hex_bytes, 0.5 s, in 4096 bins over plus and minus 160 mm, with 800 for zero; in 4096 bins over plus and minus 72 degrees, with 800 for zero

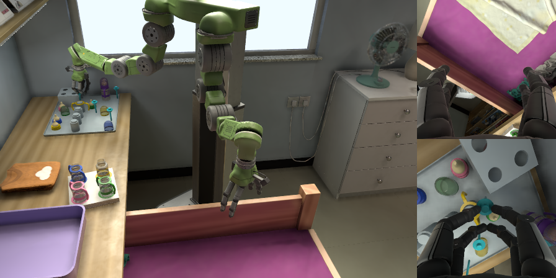R -716 859 1816, -11 99 14, 33 -9 94, 17, tips 18 -17 146, 18 16 146, -18 7 142, -18 -6 143. L 134 782 845, 0 100 0, -69 0 -72, 126, tips 18 74 147, 18 -74 147, -18 -74 147, -18 74 147. Base. Camera 977, 2 54 84, 100 -3 0

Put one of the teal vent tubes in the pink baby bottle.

81A8106FE800800800FB1800800800800800800800800800800800800800800800800800800000800800800800800800800800800800800800800800800
